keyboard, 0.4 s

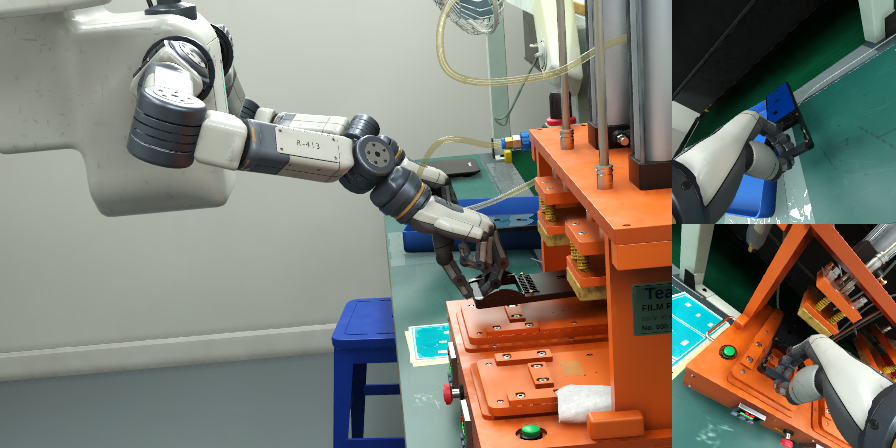R 137 467 1399, 13 99 -1, 99 -13 0, 7, tips 15 36 124, 24 57 125, 7 57 125, -10 43 56, -22 41 51. L 135 549 2039, 11 99 2, -99 12 -10, 7, tips 14 -36 124, 24 -57 126, 7 -58 125, -10 -42 56, -22 -42 51. Camera 630, -3 25 97, 99 10 0

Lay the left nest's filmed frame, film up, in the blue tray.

R> x7 L> d14 r2 w90 q3 x7
